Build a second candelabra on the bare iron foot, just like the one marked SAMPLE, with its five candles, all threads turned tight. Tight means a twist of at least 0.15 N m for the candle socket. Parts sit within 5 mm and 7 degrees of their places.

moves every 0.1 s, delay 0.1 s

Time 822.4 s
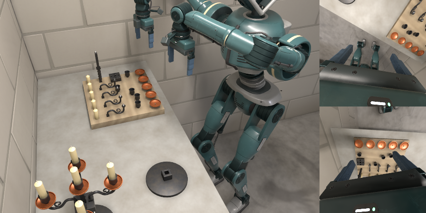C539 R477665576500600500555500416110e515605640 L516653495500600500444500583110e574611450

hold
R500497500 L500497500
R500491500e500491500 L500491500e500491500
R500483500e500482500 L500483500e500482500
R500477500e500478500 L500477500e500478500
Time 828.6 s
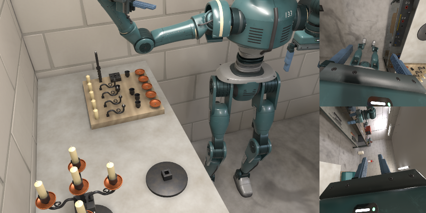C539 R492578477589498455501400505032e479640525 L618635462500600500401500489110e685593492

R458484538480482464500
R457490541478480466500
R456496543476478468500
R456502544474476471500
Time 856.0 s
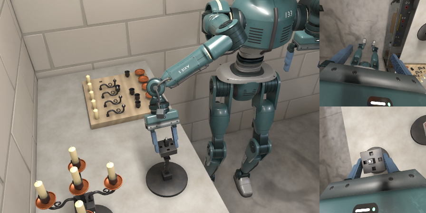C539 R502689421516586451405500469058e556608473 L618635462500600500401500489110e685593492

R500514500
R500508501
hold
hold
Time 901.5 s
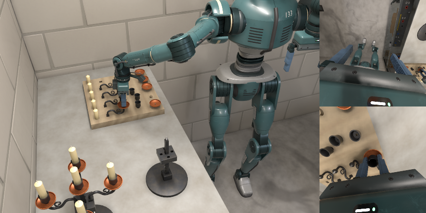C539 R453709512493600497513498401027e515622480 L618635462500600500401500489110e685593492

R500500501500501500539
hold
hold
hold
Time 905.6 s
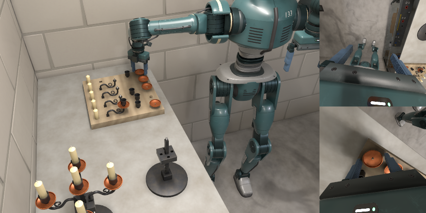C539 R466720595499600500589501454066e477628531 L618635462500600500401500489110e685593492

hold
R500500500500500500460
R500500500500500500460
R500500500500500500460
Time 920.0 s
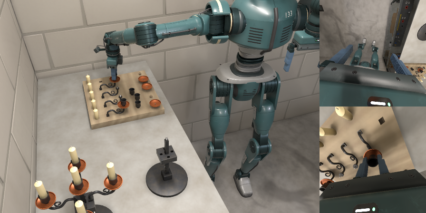C539 R436708566494600499515502599027e483624513 L618635462500600500401500489110e685593492

R500500501497556499500
R500500500497557499500
R501500500497556499500
R501500500497556499500
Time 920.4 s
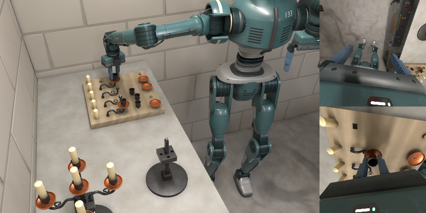C539 R436708566494600499585506553027e483625513 L618635462500600500401500489110e685593492

R501500500497556499500
R501500500497556499500
R501500500497556499500
R501500500496555499500
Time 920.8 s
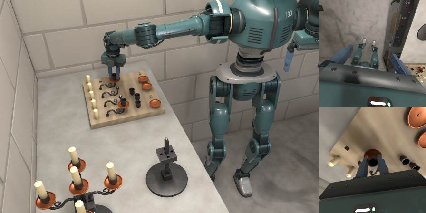C539 R436708566494600499595506470027e483625512 L618635462500600500401500489110e685593492

R501500500496556499500
R500500500496557499500
R500500500497556499500
R500500500497556499500e501502498
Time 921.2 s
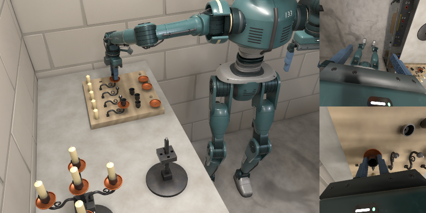C539 R436708566494600499539501408027e483625513 L618635462500600500401500489110e685593492

R500500500497556499500
R500500500497556499500
R500500500497552499500
R500500500498533500500
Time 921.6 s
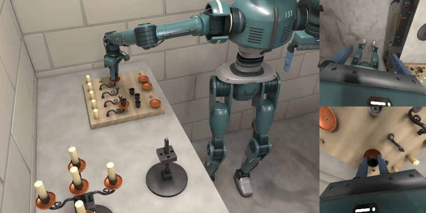C539 R436708566494600499456497410027e483625512 L618635462500600500401500489110e685593492

hold
hold
R500500500500500500500
hold
R500500500500496500510
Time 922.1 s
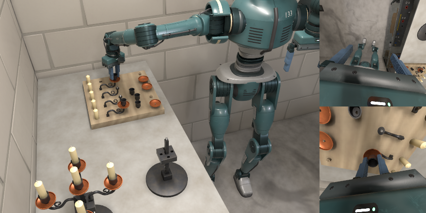C539 R436708566494600499432495427027e483625512 L618635462500600500401500489110e685593492

R500500500501478501500
R500500500503458501500
R500500500504448501500
R499500500504446501500e500504499
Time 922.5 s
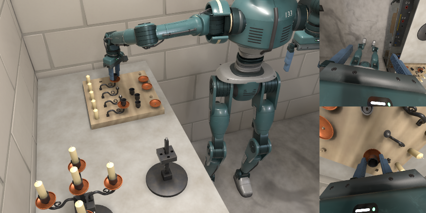C539 R436708566493600499460496408037e483625512 L618635462500600500401500489110e685593492

R499500500503446501500
R500500500503446500500
R500500500504447501500
R500500500504447501500
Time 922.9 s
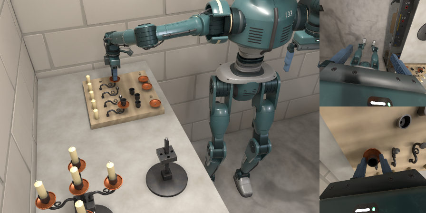C539 R436708566494600499541501409037e483626512 L618635462500600500401500489110e685593492

R500500500504446501500
R500500500503446501500
R500500500503446500500
R500500500504446500500
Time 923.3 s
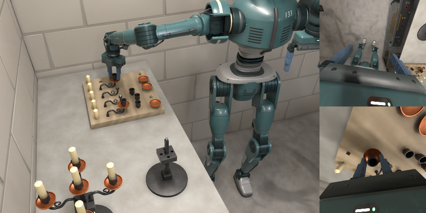C539 R436708566493600499595506468037e483625513 L618635462500600500401500489110e685593492

R500500500504446501500
R500500500503447501500
R500500500503447501500e501502498
R500500500504446501500
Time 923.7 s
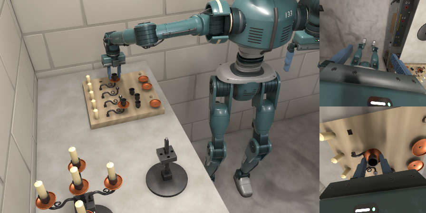C539 R436708566494600499588506548037e483624513 L618635462500600500401500489110e685593492

R500500500504446501500
R500500500503446501500
R500500501503447501500
R500500500504446501500
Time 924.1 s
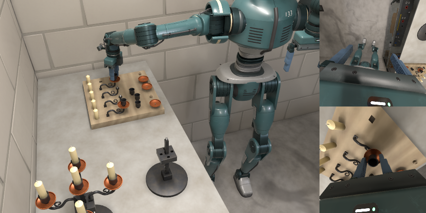C539 R436708566493600499524503597037e483625513 L618635462500600500401500489110e685593492

R500500500504446501500
R500500499503447500500
R500500500503447500500
R500500500504446501500e500503499
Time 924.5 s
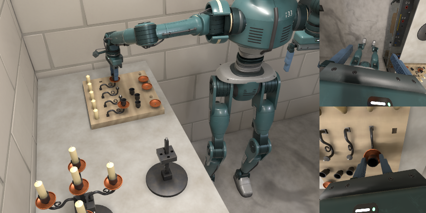C539 R436708566493600499445497584037e483624513 L618635462500600500401500489110e685593492

R501500501504446501500
R500500500503445501500
R500500500503446500500
R500500500503450500500
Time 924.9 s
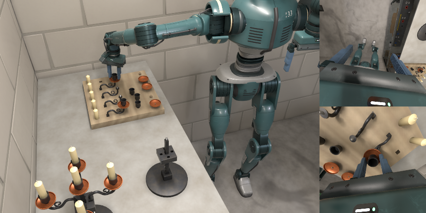C539 R436708566493600499401493515037e483624513 L618635462500600500401500489110e685593492

R500500500502469501500
R500500500501489501500
hold
hold
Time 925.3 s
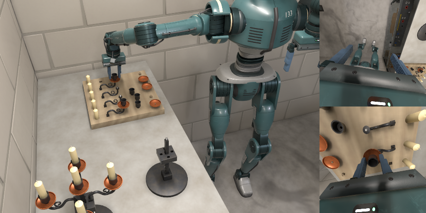C539 R436708566493600499406493467037e483624513 L618635462500600500401500489110e685593492

R500500500500501499463
hold
R500500500500500500500
hold
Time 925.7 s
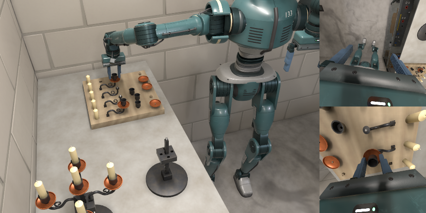C539 R436708566494600499405494468037e483624513 L618635462500600500401500489110e685593492

hold
hold
hold
hold
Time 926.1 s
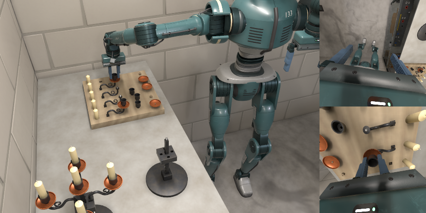C539 R436708566493600499406494468028e483624513 L618635462500600500401500489110e685593492

R500500500500504500500
R500500500499523499500
R500500500497543499500
R500500500497552499500
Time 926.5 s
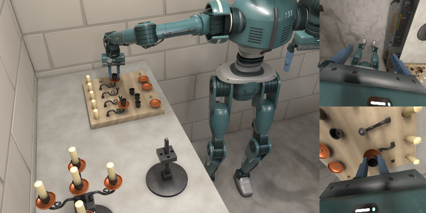C539 R436708566494600499401494492027e483624513 L618635462500600500401500489110e685593492

R500500500497554499500
R500500500497554499500
R500500501497555499500
R500500501497554499500e501504498
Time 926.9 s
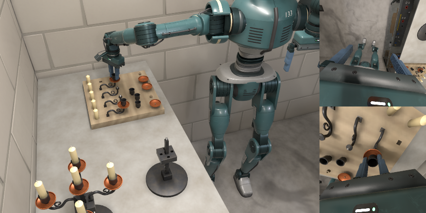C539 R436708566494600499427496568027e483624513 L618635462500600500401500489110e685593492

R500500500497553500500
R500500500497554500500
R500500500497554499500
R500500500497554499500
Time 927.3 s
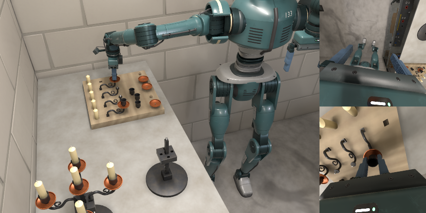C539 R436708566494600499500501600027e483625513 L618635462500600500401500489110e685593492

R500500500497554499500
R500500500497554499500
R500500500497554499500
R500500500497554499500
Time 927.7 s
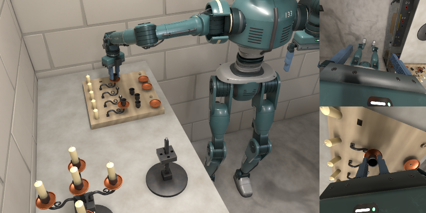C539 R436708566494600499573505568027e483625513 L618635462500600500401500489110e685593492

R500500500497554499500
R500500500497555499500
R500500500497555499500
R500500500497553499500e500504499
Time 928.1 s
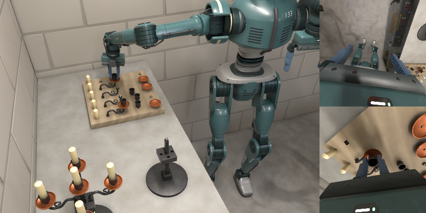C539 R436708566494600499599506491027e483625513 L618635462500600500401500489110e685593492

R500500500497554499500
R500500500497554499500
R500500500497554499500
R500500500497554499500
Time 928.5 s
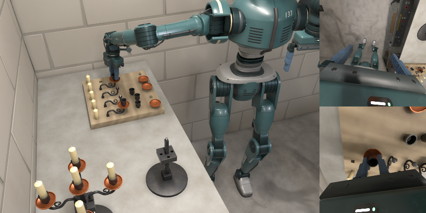C539 R436708566494600499561503421027e483626512 L618635462500600500401500489110e685593492

R500500500497554499500
R500500500497554499500
R500500500497555499500
R500500500497554500500
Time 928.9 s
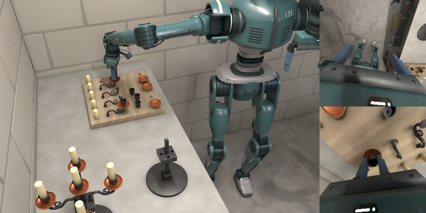C539 R436708566494600499483498402027e483625512 L618635462500600500401500489110e685593492

R500500500497550500500
R500500500498532500500
hold
hold
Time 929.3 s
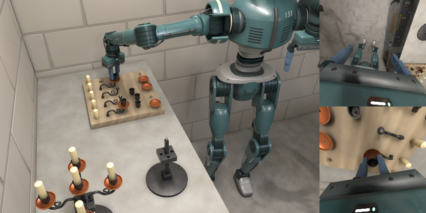C539 R436709566494600499431495428027e483625512 L618635462500600500401500489110e685593492

R500500500500500500500
hold
R500500500500496500510
R499500501501477500500e500503500
R499500501503456501500
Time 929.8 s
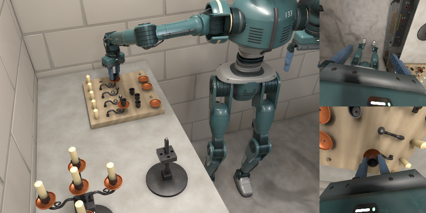C539 R436709566494600499437495423034e483625513 L618635462500600500401500489110e685593492

R500500500503447501500
R501500499503446501500
R500500500504447501500
R500500500504446501500
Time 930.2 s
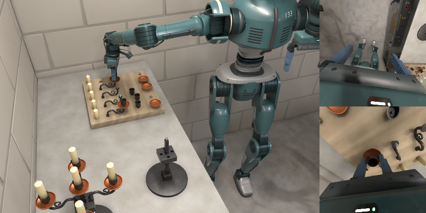C539 R436709566493600499511499401037e483625513 L618635462500600500401500489110e685593492

R500500500504446500500
R500500501504446500500
R500500500503446501500e500504499
R500500500503446501500
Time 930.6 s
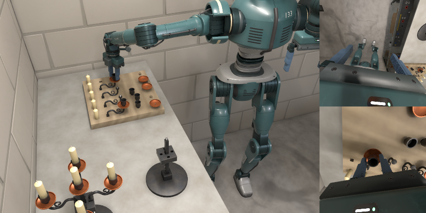C539 R436709566494600499581505441037e483625513 L618635462500600500401500489110e685593492

R500500500504446501500
R500500500504446501500
R500500500504446500500
R500500500504445500500
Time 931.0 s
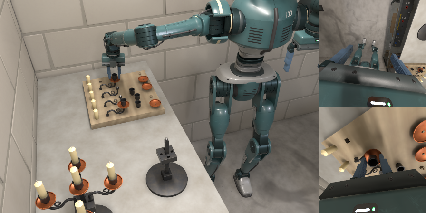C539 R436709566493600499598507519037e483626512 L618635462500600500401500489110e685593492

R500500500503446501500
R500500500503446501500
R500500500503446501500
R500500500503447500500
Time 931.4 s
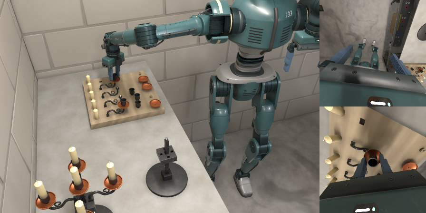C539 R436709566493600499551504586037e483625513 L618635462500600500401500489110e685593492

R500500500504446500500
R500500500504445501500
R500500500503446501500
R500500500503446501500e501502498
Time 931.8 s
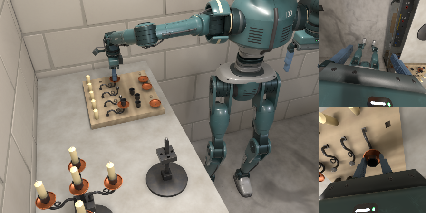C539 R436709566494600499472499596037e483625513 L618635462500600500401500489110e685593492

R500500500503446501500
R500500500503445500500
R500500500504445500500
R500500500504446501500
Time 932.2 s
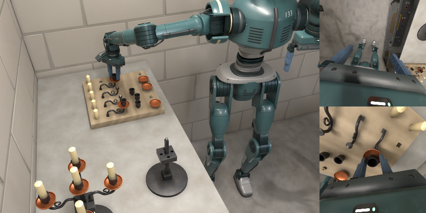C539 R436709566494600499410495543037e483625513 L618635462500600500401500489110e685593492

R500500500503446501500
R500500500503450500500
R500500500502469500500
hold
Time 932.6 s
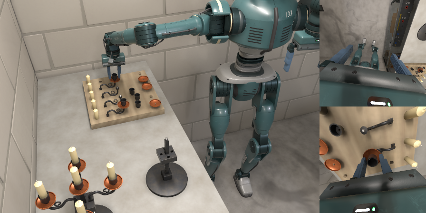C539 R436709566494600499405494469037e483624513 L618635462500600500401500489110e685593492

R500500500500499500500
hold
R500500500500500500463
hold
hold
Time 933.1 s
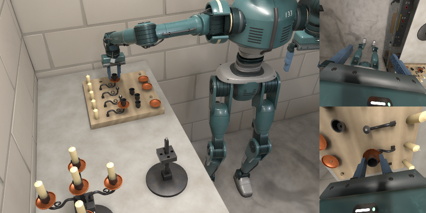C539 R436709566494600499406494466032e483624513 L618635462500600500401500489110e685593492

R500500500
R500500500500504500500
R500500500498523500500
R501500500497544500500
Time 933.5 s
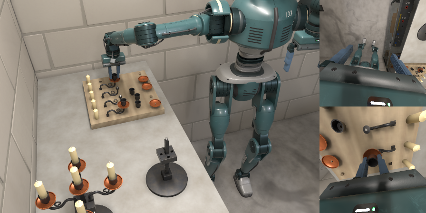C539 R436709566493600499405494468028e483624513 L618635462500600500401500489110e685593492

R500500500497553499500
R500500500496554499500e501504498
R500500500496554500500
R500500500497554500500
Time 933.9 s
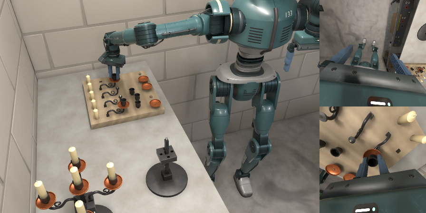C539 R436709566494600499409495540028e483625513 L618635462500600500401500489110e685593492

R500500500497553499500
R500500500496554499500
R500500500496554499500
R500500500497554499500
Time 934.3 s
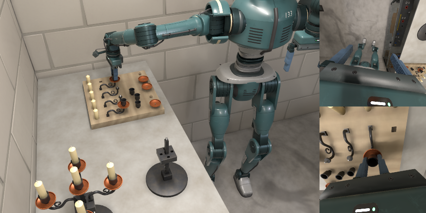C539 R436709566494600499468499595028e483625513 L618635462500600500401500489110e685593492

R500500500497554499500
R500500500497555500500
R500500500497554500500
R500500500496554499500
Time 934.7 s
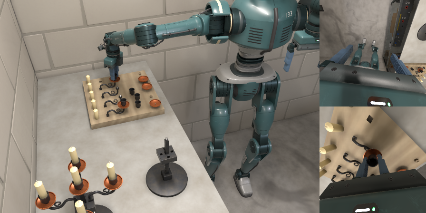C539 R436709566493600499548504588028e483625513 L618635462500600500401500489110e685593492

R500500500496554499500
R500500500497553499500e500504499
R500500500497554499500
R500500500496554499500
